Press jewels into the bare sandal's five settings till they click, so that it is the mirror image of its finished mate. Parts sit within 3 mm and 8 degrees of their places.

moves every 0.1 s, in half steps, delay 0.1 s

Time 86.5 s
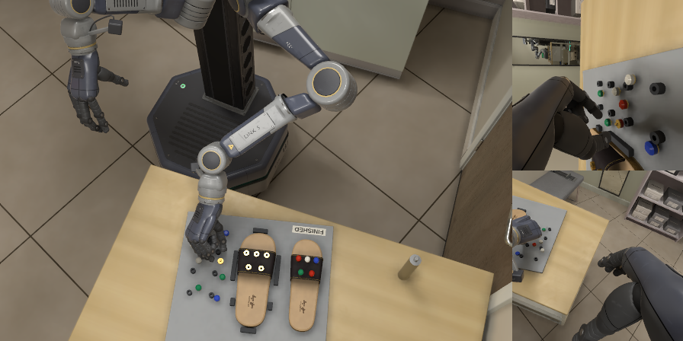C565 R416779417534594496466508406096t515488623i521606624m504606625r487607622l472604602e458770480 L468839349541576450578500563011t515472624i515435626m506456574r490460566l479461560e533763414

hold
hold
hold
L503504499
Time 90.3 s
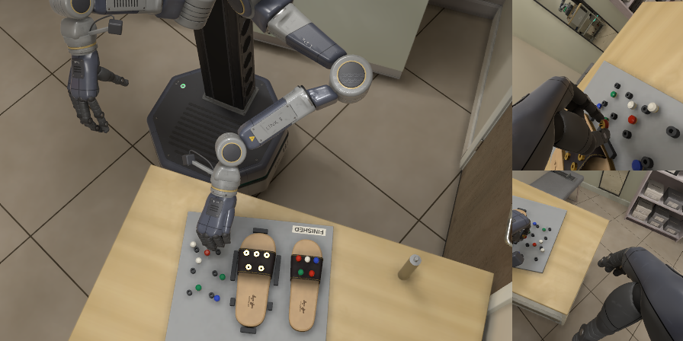C565 R416779417534594496466508406096t515488623i521606624m504606625r487607622l472604602e458771479 L468831354505595469539526588003t515467625i516442626m507456565r490459558l479459552e546774426

L500498515505482528500
L500500515505482528500
L500500515507480529500
L499502517507480529500e506540531
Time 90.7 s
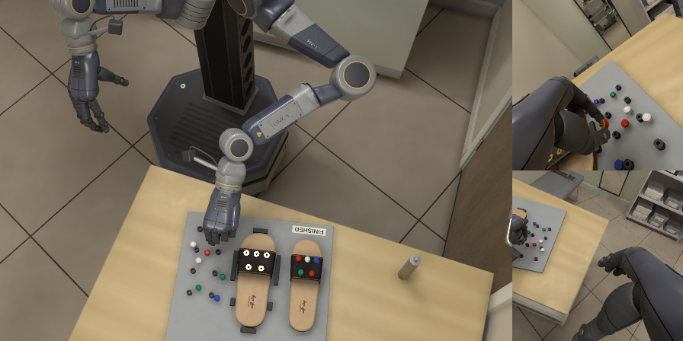C565 R416779417534594496466508406096t515488623i521606624m504606625r487607622l472604602e458771479 L468831356490596473522529593003t515467625i516442626m507456565r490459558l479459552e548781432

L499502517505482528500e505540533
L499504517505482528500e501544536
L499506517505480528500e498548539
L499506517507480529500
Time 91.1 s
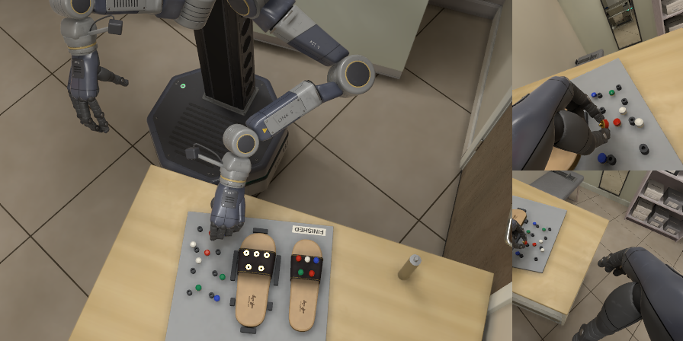C565 R416779417534594496466508406096t515488623i521606624m504606625r487607622l472604602e458771479 L467833360470592474498527596003t515467625i516442626m507456565r490459558l479459552e549793441

L499506517507482529500
L499506517505482528500
L499508517505480528500
L499510517507480529500
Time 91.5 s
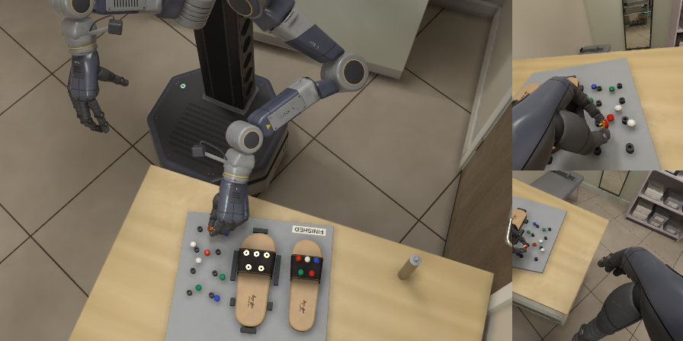C565 R416779417534594496466508406096t515488623i521606624m504606625r487607622l472604602e458771479 L466834363456586473481521596003t515467625i516442626m507456565r490459558l479459552e547801449

L498512519507482529500t502492497i501506498r499499500
L498514519507482529500e481538548
L497514521505482528500e477538551
L498516523505482528500e471538555
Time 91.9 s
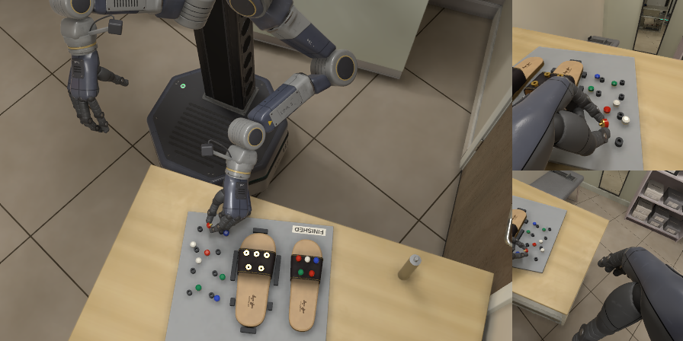C565 R416779417534594496466508406096t515488623i521606624m504606625r487607622l472604602e458771479 L466837367442575469464510593002t516466624i516441626m507456565r490458558l479459552e543811460

L497524527505484524500e471534555
L494530528503488517500e483520543
L494530524502494510500e499502522
L497526516t500494499i501508498e511492505
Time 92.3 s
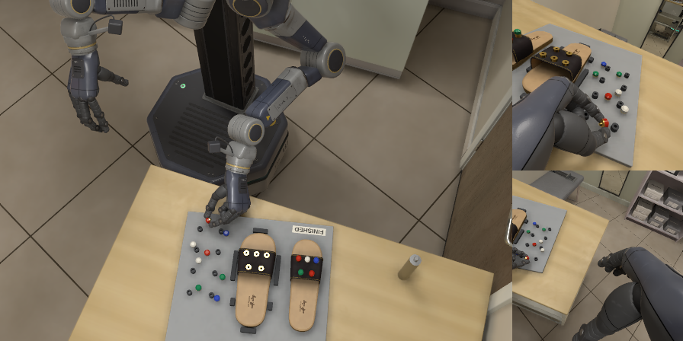C565 R415779417534594496466508406096t515488623i521606624m504606625r487607622l472604602e458771479 L464842372434566464453501588002t516466624i516441626m507456565r490458558l479459552e537818472

L498520510e513490495
L500512504e510492492
Le505494494
Lt500491497i501508497
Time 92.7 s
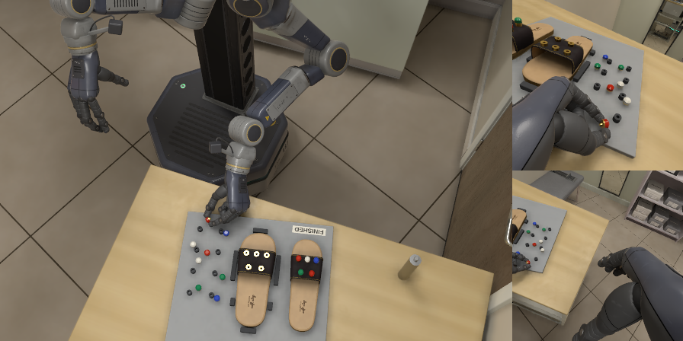C565 R416779417534594496466508406096t515488623i521606624m504606625r487607622l472604602e458771479 L464845373433565464453500588003t516467624i516442626m507456565r490458558l479459552e540816472

Lt500489497i502510497m500499499r500499499l500499499
Lt500488496i502511496m500499498r500499498
Lt500491497i501509497m500500499
Lt500497499i500503499m500501500r500501500l500501500e503496493
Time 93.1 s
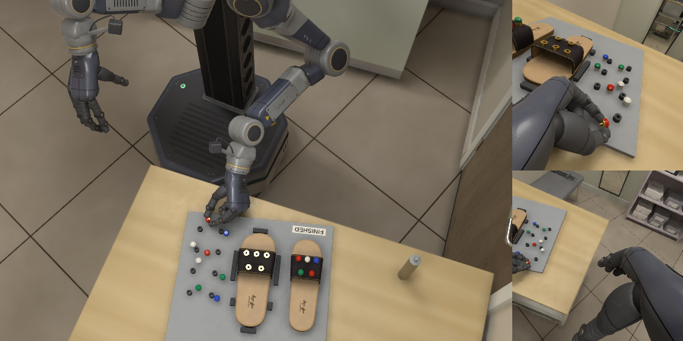C565 R416779417534594496466508406096t515488623i521606624m504606625r487607622l472604602e458771479 L464845373433565464453500588002t516466624i516442626m507455564r490457557l478458551e540816472

Lt500501500i500499500m500501501r500501501l500501501
L499502502t500502500i500498500e506494492
Lt500503500i499496500r500500501
Lt500504500i499495500
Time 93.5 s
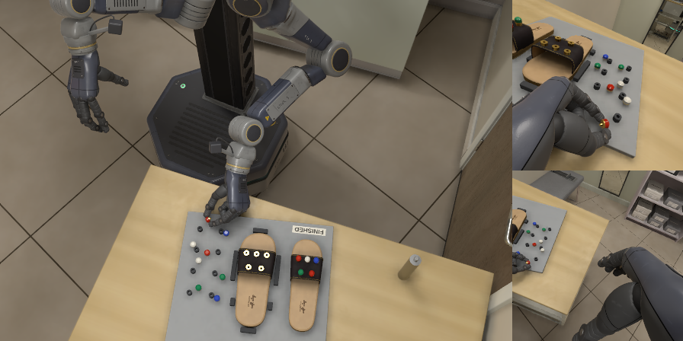C565 R416779417534594496466508406096t515488623i521606624m504606625r487607622l472604602e458771479 L464845373433565464453500588004t516468624i516441626m507456565r490458558l478459552e541815471

Lt499506500i499491500m500501503r500500502l501501503
Lt498506500i498491500m500502504l501501504
Lt498506500i498491500m500500507r500503504l500501503
Lr500503504l500500502
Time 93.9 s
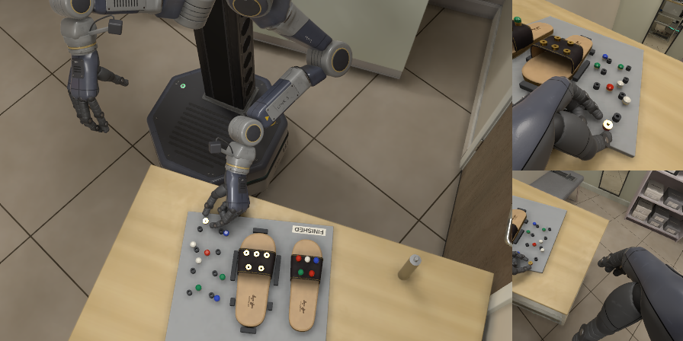C565 R416779417534594496466508407096t515488623i521606624m504606625r487607622l472604602e458771479 L464846373433565464453500588011t516473624i515436625m507458568r490458560l478460555e541815470

Lt498502501m499499505r500501506l501500504
Lt499494500i500503500r500499503l501500503
L502500501t500488498i502510498m500500498r500498499l501500500e509492491
Lt500485496i502514497r500500497l501500497e512488483
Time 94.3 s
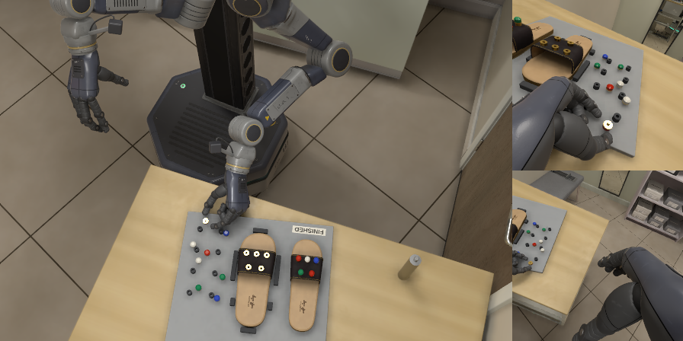C565 R416779417534594496466508406096t515488623i521606624m504606625r487607622l472604602e458771479 L464845373433565464453500588012t516473624i515434625m506457573r490460565l479461559e541815470

L501498503t500488496i502512497m500500497r500500497
L504490506t498508502i498492502m500500502r500500502l500500502e515484491
L511484509t499511503i498489503l500500502e525474489
L517480512e532466488
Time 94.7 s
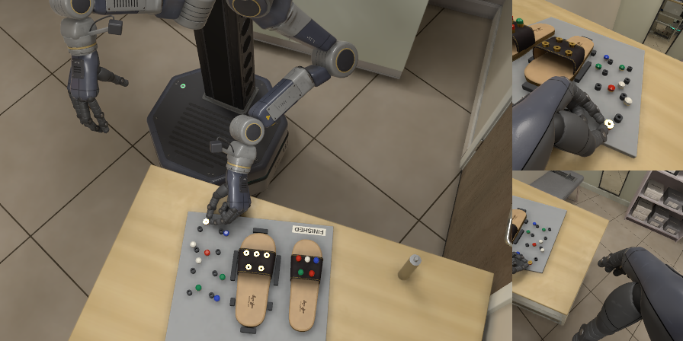C565 R416779417534594496466508407096t515488623i521606624m504606625r487607622l472604602e458771479 L465844374433566464453500588006t515468624i516438624m506457572r490460565l479461558e546811468

L517480512m500500502r500500502l500500501e532464488
L510486507r500500501e519476491
L503494503l500500501
hold
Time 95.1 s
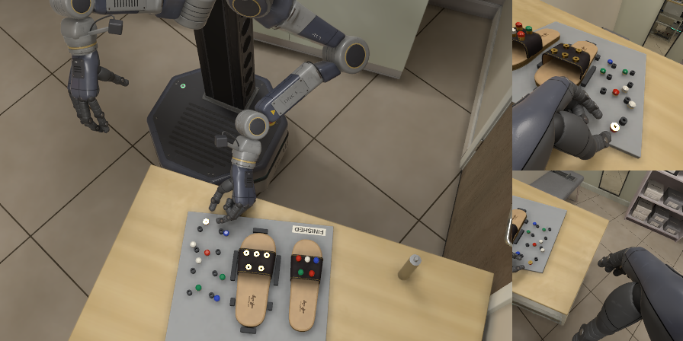C565 R416779417534594496466508406096t515488623i521606624m504606625r487607622l472604602e458771479 L468842375434566464453500588011t515472624i515435625m506457574r490460566l479461559e550806466

hold
L497488501502500495500
L496478500508500486500
L493478497512500477500
L491480496515498472500
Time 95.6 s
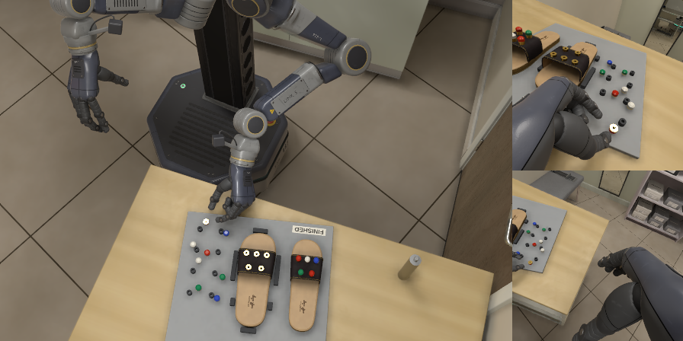C565 R416779417534594496466508406096t515488623i521606624m504606625r487607622l472604602e458771479 L468839375438572467453500588011t515472624i515435625m506457574r490460566l479461559e551801457

L490482498516498470500
L488486497516500470500e478464413
L488488497517500468500
L488490497517500468500
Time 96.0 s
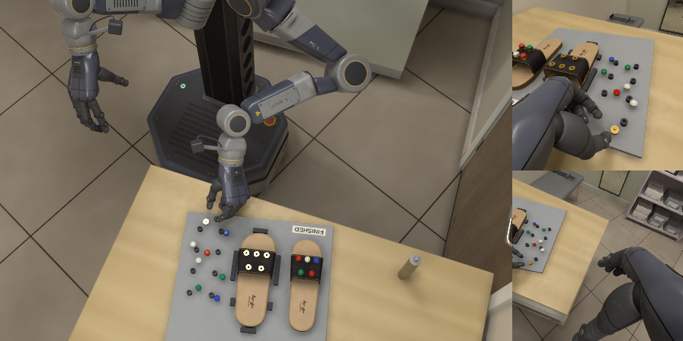C565 R416779417534594496466508407096t515488623i521606624m504606625r487607622l472604602e458771479 L466837374454585476452500588011t515472624i515435625m506457574r490460566l479461559e548796443

L486492496516500470500
L487492494516498470500
L487492494517498468500e447466432
L486494496518500469500e445464438
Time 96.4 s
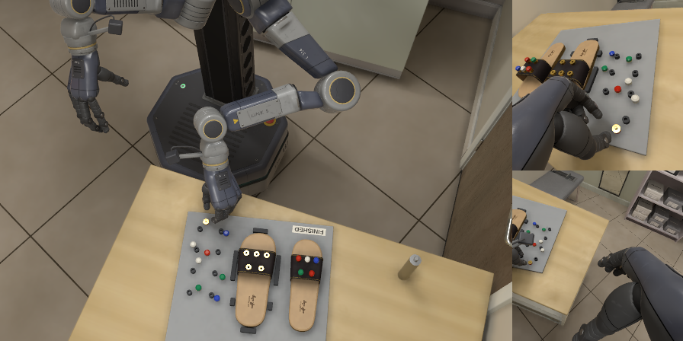C565 R416779417534594496466508407096t515488623i521606624m504606625r487607622l472604602e458771479 L464835373479597489452500587011t515472624i515435625m506457574r490460566l479461559e536788423

L486496496518500469500
L486498496517500468500
L487498494516500470500
L487498494516500470500
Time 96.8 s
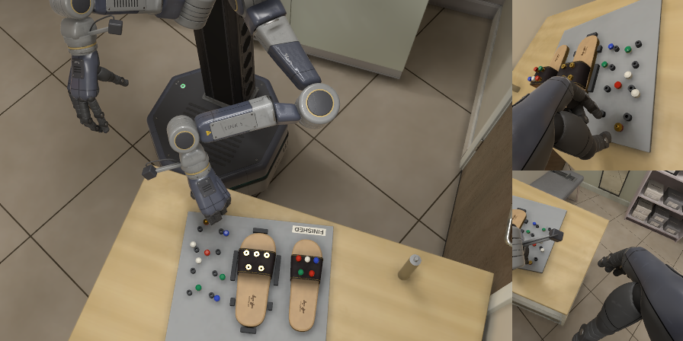C565 R416779417534594496465508407096t515488623i521606624m504606625r487607622l472604602e458771479 L462835372503600503451499587011t515472624i515435625m506457574r490460566l479461559e522782413

L486500496516500470500
L485502495516500470500
L485504493517500468500
L487504494517500468500e428482481
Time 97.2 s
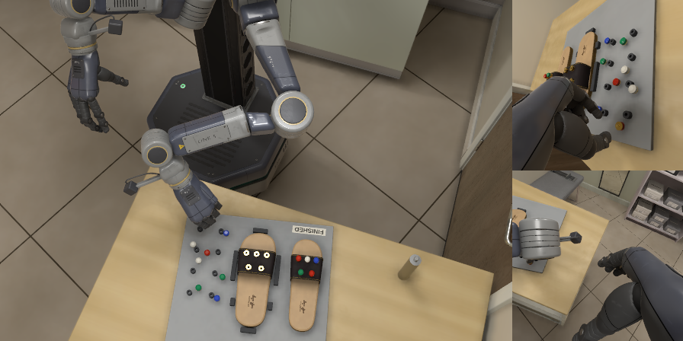C565 R416779417534594496466508407096t515488623i521606624m504606625r487607622l472604602e458771479 L460835371526595515451499587011t515472624i515435625m506457574r490460566l479461559e507779407

L486504496516498470500e427486487
L486506496516498470500e426492493
L487510494516500470500e424496499
L489514495515500472500
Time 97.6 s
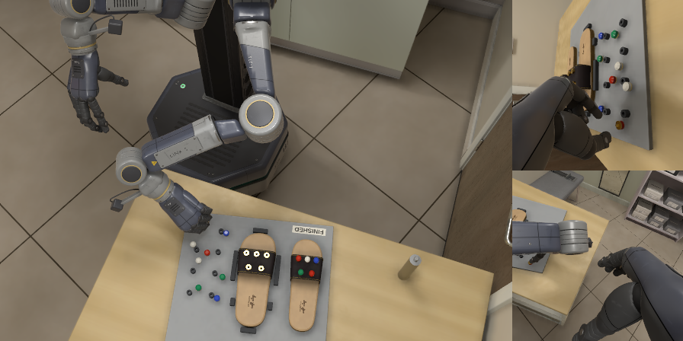C565 R416779417534594496466508407096t515488623i521606624m504606625r487607622l472604602e458771479 L459836370545585526450499587011t515472624i515435625m506457574r490460566l479461559e495777405

L494518499512500477500
L497520503507500485500
L499512502
hold
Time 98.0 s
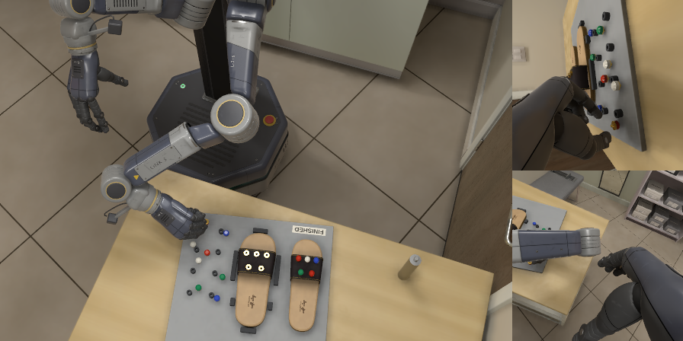C565 R415779417534594496466508407096t515488623i521606624m504606625r487607622l472604602e458771480 L457840370559573534450500586011t515472624i515435625m506457574r490460566l479461559e482778406

L501498503500500500500
hold
hold
L502504505
L506512507
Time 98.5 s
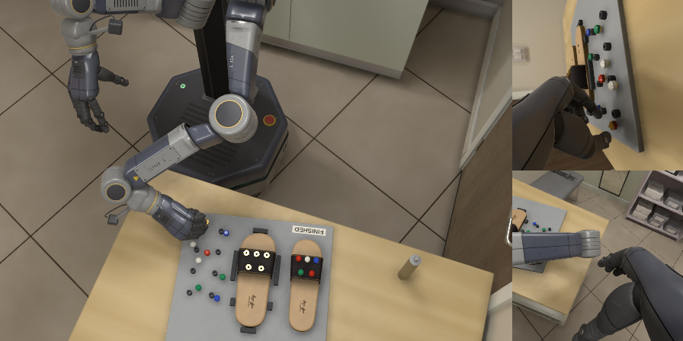C565 R416779417534594496466508407096t515488623i521606624m504606625r487607622l472604602e458771480 L458840370559573534450500586011t515472624i515435625m506457574r490460566l479461559e482779406

L508516506
L507518508
L506516507
L505512504
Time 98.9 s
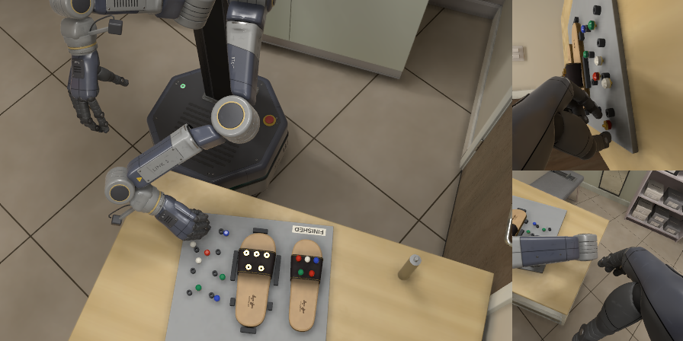C565 R416779417534594496466508407096t515488623i521606624m504606625r487607622l472604602e458771480 L459844371559573534450500586011t515472624i515435625m506457574r490460566l479461559e483781407

hold
hold
hold
L499500502t500496500i500503500
L500498500i500504500
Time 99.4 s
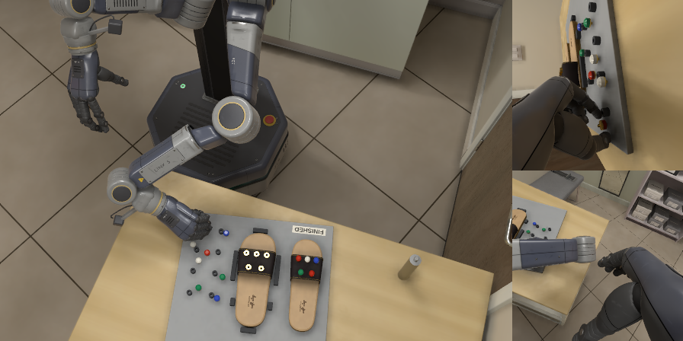C565 R415779417534594496466508407096t515488623i521606624m504606625r487607622l472604602e458771480 L460845371559573534450500586011t514472624i515435625m506457574r490460566l479461559e483781407

L500498500t501495500
Lt501496500i501505500
Lt500496500i500505500
Lt500496500i501506500
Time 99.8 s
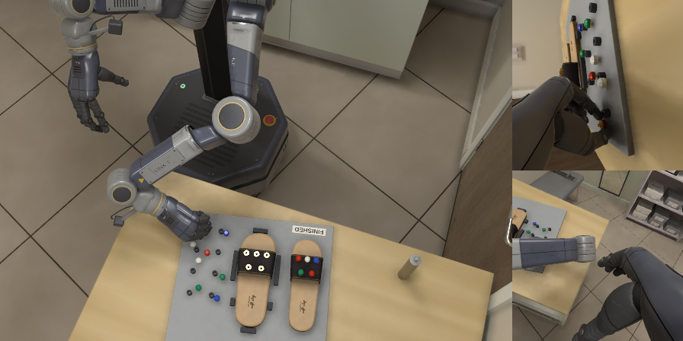C565 R416779417534594496466508406096t515488623i521606624m504606625r487607622l472604602e458771480 L460845370559573534450500586004t515466624i515438626m506457574r490460566l479461559e483781407

Lt500498500
Lt500496499i501508498m500500499
Lt501491497i502513496m500500497r500500497l500500498
Lt502487495i503516494l501500497
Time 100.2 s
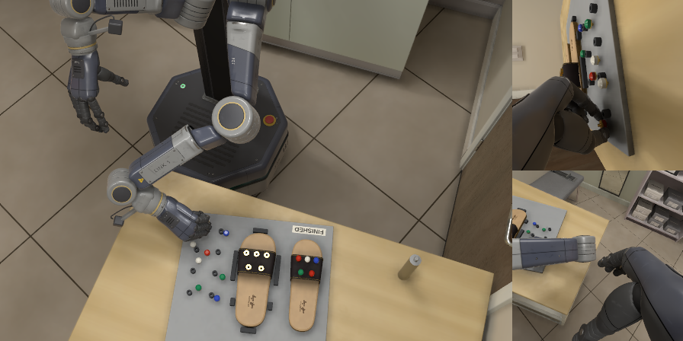C565 R416779417534594496466508406096t515488623i521606624m504606625r487607622l472604602e458771480 L460845370559573534450500587002t515465624i515440626m506457574r490460566l479461559e483781407

L498498504m500500497r500500497
L498486504499500502500t501486496i503517494m500500497r500500497l501499497
L501474503498500505500m500500497r500500497
L504472502491500516500t501489497i502511496m500500497r500500497l500500498
